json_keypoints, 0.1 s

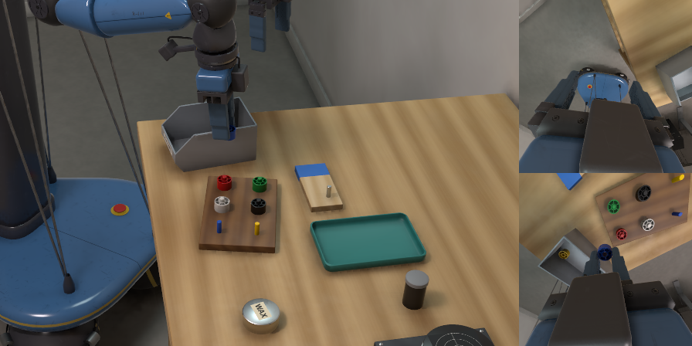R 592 -229 108, 9 2 -100, 25 -97 0, 24. L 531 73 132, 5 -2 -100, 0 -100 2, 94. Camera 1172 -1301 902, -35 73 -59, 89 45 4
{"right": {"points": [582.0, -231.9, 227.4, 586.9, -207.5, 108.0, 597.9, -250.3, 107.8]}, "left": {"points": [524.2, 75.6, 251.8, 530.5, 16.3, 133.1, 530.6, 130.3, 130.9]}}

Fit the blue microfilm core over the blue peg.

{"right": {"points": [599.4, -273.9, 223.0, 601.7, -251.4, 103.6, 616.7, -287.7, 103.5]}, "left": {"points": [523.7, 75.7, 252.2, 529.9, 16.4, 133.5, 530.1, 130.4, 131.3]}}
